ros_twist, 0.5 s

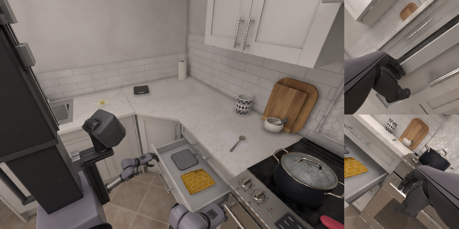R 498 -270 241, 29 3 -96, 95 10 29, 35, tips 15 22 124, 23 72 125, 5 72 125, -13 72 122, -33 72 109. L 479 301 76, 60 0 -80, -80 0 -60, 33, tips 15 -22 124, 23 -72 125, 5 -69 125, -13 -72 121, -34 -73 109. Base. Camera 149 -504 1052, 44 72 -53, 84 -54 -3

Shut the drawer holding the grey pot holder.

right_twist: {linear: {x: 0.000, y: 0.000, z: 0.000}, angular: {x: 0.00, y: 0.00, z: 0.00}}
right_gripper: {position: 0.035}
right_thumb: {thumb_x: 0.000, thumb_y: 0.000, thumb_z: 0.000}
right_index: {index_x: 0.000, index_y: 0.000, index_z: 0.000}
right_middle: {middle_x: 0.000, middle_y: 0.000, middle_z: 0.000}
right_ring: {ring_x: 0.000, ring_y: 0.000, ring_z: 0.000}
right_little: {little_x: 0.000, little_y: 0.000, little_z: 0.000}
left_twist: {linear: {x: 0.205, y: -0.021, z: 0.000}, angular: {x: -0.01, y: -0.09, z: -0.07}}
left_gripper: {position: 0.038}
left_thumb: {thumb_x: 0.000, thumb_y: 0.000, thumb_z: 0.000}
left_index: {index_x: 0.000, index_y: 0.000, index_z: 0.000}
left_middle: {middle_x: 0.000, middle_y: -0.004, middle_z: 0.001}
left_ring: {ring_x: 0.000, ring_y: 0.000, ring_z: 0.000}
left_little: {little_x: 0.000, little_y: 0.000, little_z: 0.000}
cmd_vel: {linear: {x: 0.000, y: 0.000}, angular: {z: 0.000}}
